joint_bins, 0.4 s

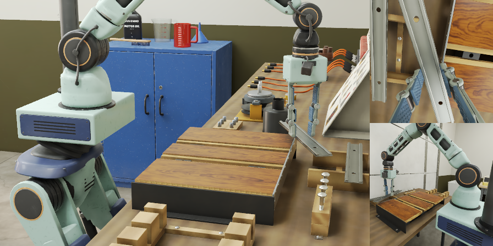R joints -7 39 4 86 -3 55 77, 583 91 121, 1 0 -100, -91 -41 -1, 36. Torso joints 388. Base. Camera 712 -1355 521, -28 92 -26, 96 29 0

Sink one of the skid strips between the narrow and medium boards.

137 102 145 176 117 107 68 1 128 128 128 128
